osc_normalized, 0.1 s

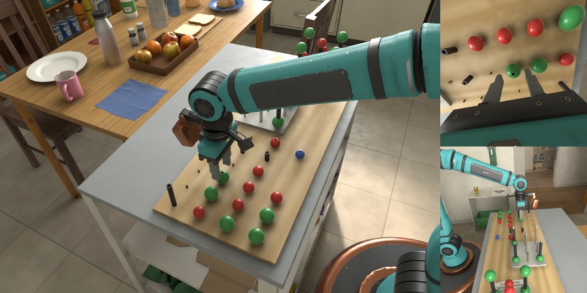R 596 20 62, 0 0 -100, 0 100 0, 46. Camera 288 502 689, 39 -61 -69, -88 -47 -7

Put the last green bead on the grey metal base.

[-0.001, -0.002, -0.048, 0.000, 0.000, 0.000, 0.15]
